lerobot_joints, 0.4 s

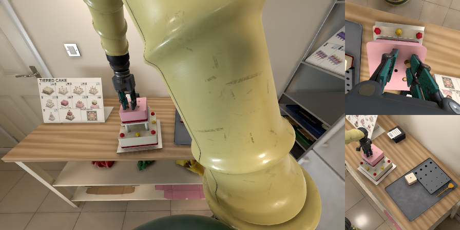R joints 157 -12 -9 109 19 -51 25, 683 -215 251, 0 0 -100, 66 76 0, 30. Torso joints 555. Base. Head -37 38. Camera 119 -53 616, 62 -48 -62, -61 -80 0
{"j1.pos": 157.2, "j2.pos": -12.3, "j3.pos": -9.1, "j4.pos": 109.4, "j5.pos": 19.5, "j6.pos": -50.9, "j7.pos": 24.5, "grip.pos": 27, "t1.pos": 554.7, "forward.pos": 0.0, "left.pos": 0.0, "turn_left.pos": 0.0, "pan.pos": -37.3, "tilt.pos": 38.3}

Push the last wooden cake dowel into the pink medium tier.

{"j1.pos": 157.2, "j2.pos": -12.3, "j3.pos": -9.1, "j4.pos": 109.4, "j5.pos": 19.5, "j6.pos": -50.7, "j7.pos": 24.6, "grip.pos": 28, "t1.pos": 554.7, "forward.pos": 0.0, "left.pos": 0.0, "turn_left.pos": 0.0, "pan.pos": -37.2, "tilt.pos": 38.3}
